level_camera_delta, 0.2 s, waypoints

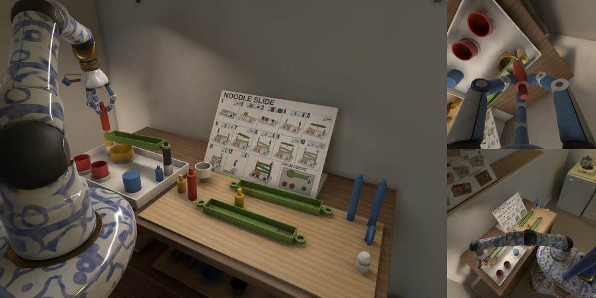R -448 345 1035, 4 99 12, 27 -13 95, 22, tips 0 -19 146, 17 9 146, -16 9 146. Base. Camera 554, 0 44 90, 100 0 0

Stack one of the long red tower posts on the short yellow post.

R496501512501500500485t500515493i481489490m518489489 B500500500
